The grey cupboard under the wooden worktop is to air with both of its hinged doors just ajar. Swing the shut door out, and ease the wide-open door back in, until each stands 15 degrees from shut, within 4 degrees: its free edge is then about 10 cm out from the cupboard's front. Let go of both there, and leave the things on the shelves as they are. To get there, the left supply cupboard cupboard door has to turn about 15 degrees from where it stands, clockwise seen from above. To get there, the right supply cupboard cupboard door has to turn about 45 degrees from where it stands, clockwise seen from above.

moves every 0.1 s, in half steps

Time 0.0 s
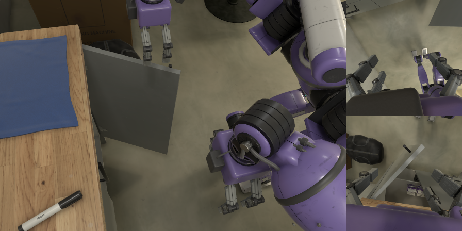C560 R492640393500600500524500403128e526598468 L537643297500600500475500597128e599602244

hold
R499502504498504500500 L491506502499500504500
R500504510496512497500 L478514508498500510500
R503506519493520493500 L461522515497500516500
R503510527492528490500 L443530520494500521500
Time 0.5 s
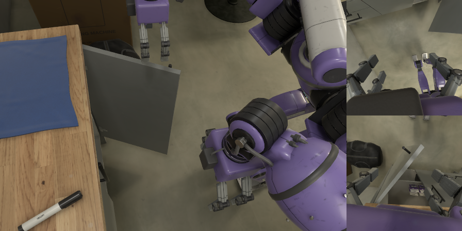C560 R493641396503600496513496401128e527599471 L530647299491600498475500597128e597602244

R503512529492532490500 L436536525493500525500
R503514529490532490500 L434538524493500525476
R505514527489532492500 L435538522495500526500
R505516529490532490500 L434538524495500528460
R505518527490532490500 L437538523494500529473e470506511
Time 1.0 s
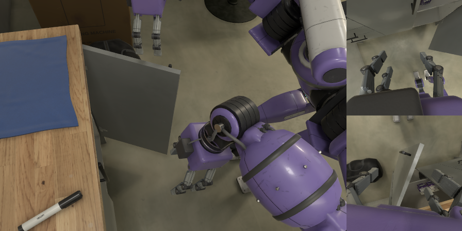C560 R493645404510598484481486403128e533604480 L512658306468594492475500597081e588604247

R505518525490534490500 L435538522495500528466e467504512
R508520524490534490500 L435538522495500528500
R508520524492532490500 L435538522493500527500
R508520522492532490500 L435538520493500527500
R508522520490532490500 L435540520495500528500
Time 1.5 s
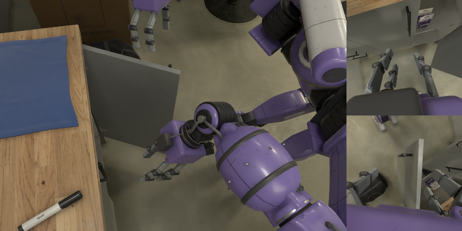C560 R496651410512595472449482416128e542608489 L494669312446583486475500597056e576607251

R510524520490532490500 L437540521495500528500
R510524520490532490500 L435540518495500528500e455526520
R511524518489532492500 L440536517495500526500
R511524516489532492500 L449532513494500521500
R513526515490532490500 L462526509495500517500
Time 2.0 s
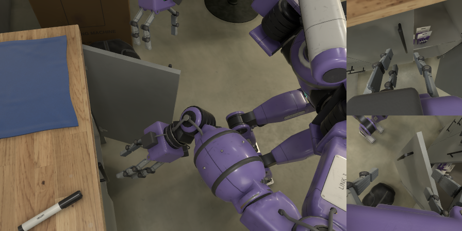C560 R498658415509591459424480438128e553611497 L478679316429568482475500597056e564615256

R514526513490532490500 L471520505497500514500
R514526511490532490500 L481510503
R515528509490532490500 L494504501
R515528507490534490500 L500500500500500502500
R515526505489534492476e543516518
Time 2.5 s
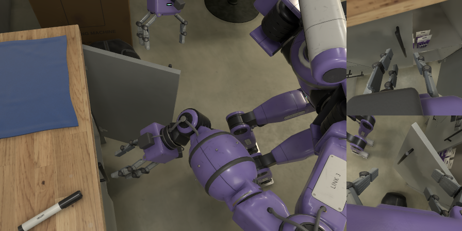C560 R503666418503586449407484468128e564613503 L475681317426564481475500597056e561618258

R516526501489532492500
R516526499490532490460
R518528499490532490460
R519526495489532492460
R520526494490532490460
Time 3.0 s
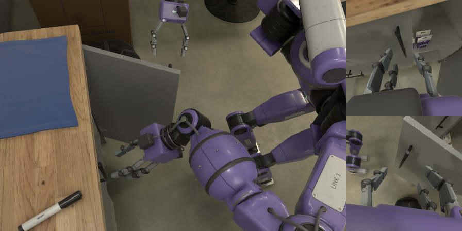C560 R507673417493580441400491500088e576616507 L475681317426564481475500597056e561618258

R518524491490532490464
R516522491491530492500
R516518491493526493500
R512512492495520495500
R507510495495514495500
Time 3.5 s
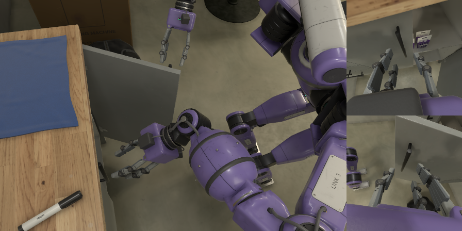C560 R511678415483577438403499525056e583615508 L475681317426564481475500597056e561618258

R505506497496508497500
hold
hold
R500502498 L496502499
R497516485e480504498 L483514495
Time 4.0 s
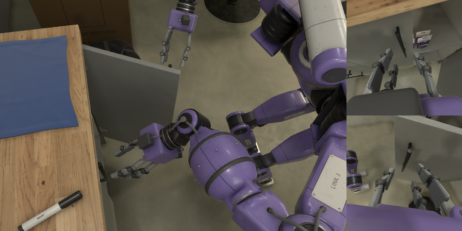C560 R512679414482576438404500527056e584615508 L474681316426564481475500597056e561618258

R493534472e460502495 L467526490
R491542464500500498500 L459536488
R493542464500502498488 L459536490500502500488
R493534470 L465528489e488514508
R494526478500500502460 L473522493500500500460e488508510
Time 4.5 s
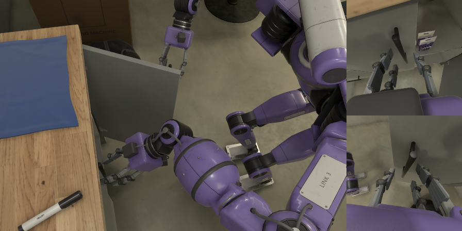C560 R510690405483577438404501527048e571614505 L464690313426565481476500597051e557623260

R494518487500500502460 L482514497500500502460e493508505
R498512491500500500460 L490508498500500502460e495504503
L496504499500500500474
hold
hold
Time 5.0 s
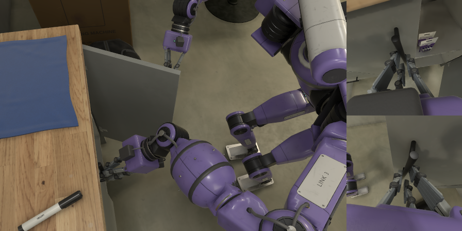C560 R509692403483576438404501527011e567615504 L462691313426564482475499597011e556624261

L508500501498504500500
R502502498502500502500 L520500504498508500500
R500502488502504502500 L540500504496514499500
R497502475504510503500 L557500503496518499500
R492502458504514503500 L565500502496520497500
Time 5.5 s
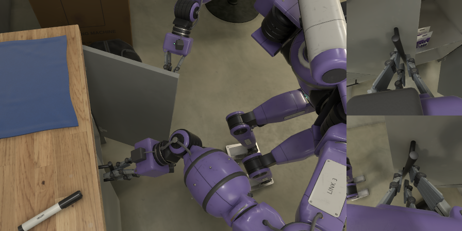C560 R508692399480577439406502534011e565615503 L471691313424564491487498599011e563624255

R488502445504518503500 L561500499496518497500e549486467
R482502435504520503500 L551500498496516499500e544486474
R477504430502522502500 L543500498496514499500
R471502429502524502500 L531500498496510499500
R466502431504524503500 L521500498496508499500
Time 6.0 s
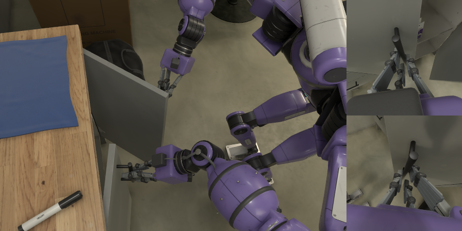C560 R503691380466577445416502554011e544616493 L483691313423564502500498600011e575622248

R462502432504524503500 L510500500
R458502433504524503500e413512422
R455502435504524503500e418508417
R453502438504526501500
R448502441504526501500
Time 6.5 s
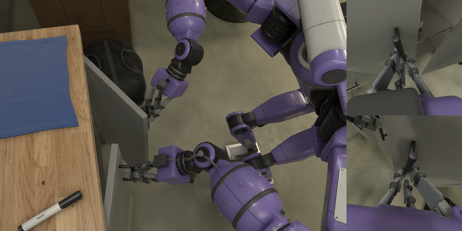C560 R491691361454577455432502574011e521620472 L484691312423564502501498600011e577622247

R445502445504524503500
R450502454504522503500
R454502461504520501500e466504432
R461502470504516501500e475502440
R468502478504512501500e482500454
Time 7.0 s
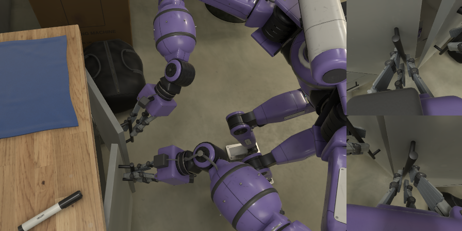C560 R479692349446576465448502585010e510623453 L484691312423564502501498600011e577622247

R476502487504508501500
R483502493504506501500
R490502498
hold
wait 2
R499500506506500501534 L500498502496500499534
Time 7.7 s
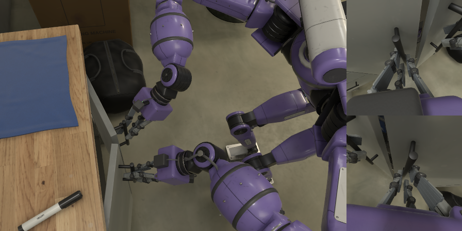C560 R476692346445577467451502587010e509623449 L484691312423564502501498600011e577622247

R499500506506500501540 L502498500496500499540
R499498506504500501540 L502496500496502499540
R501496506504500501540 L504496501496502499540
R506492503502500500540 L506494501496500497540
R509490504502500498540 L511492498496500497540
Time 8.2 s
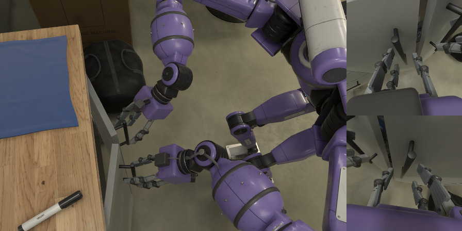C560 R477691348445577469451501587069e509623449 L485690313424565502502500600051e577621247

R516478511503500496539 L523482496499500494540
R527464519503500496500 L538472493500500490540
R539452530505500493500 L554462486499500485540
R548446538506500491500e525454531 L565458478499500482540e559460487
R551444544506500491500 L569458468499500482531
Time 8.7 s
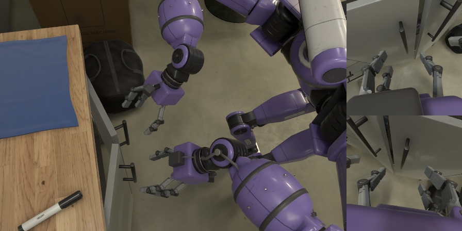C560 R487679355449581472451500587100e513615455 L499681309433574501502500600091e588614244

R550450548506500491500 L566462464499500482500
R539462540506500491500 L553474467499500484500
R527476530505500493500 L536484472498500487500
R513488517 L517494483
hold
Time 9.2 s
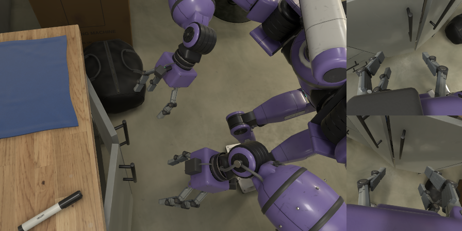C560 R495671364453585475451499587100e518609463 L510676302441580501502500600100e603611241

L500502500500498498500
hold
L500500500500500500500
hold
hold
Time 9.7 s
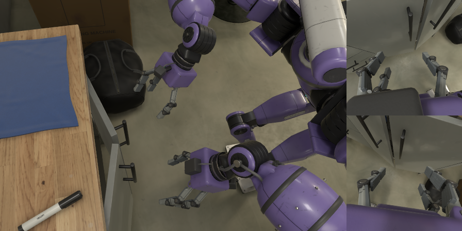C560 R494671364454585475451499587100e518609463 L510676302441581501502500600100e603611241

hold
hold
hold
hold
hold
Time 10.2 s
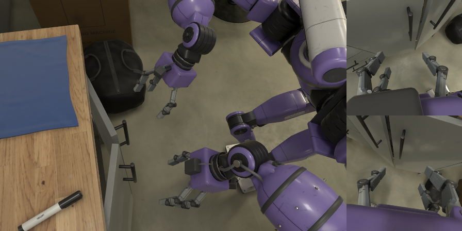C560 R494671364454585475451499587100e518609463 L510676302441581501502500600100e603611241

done
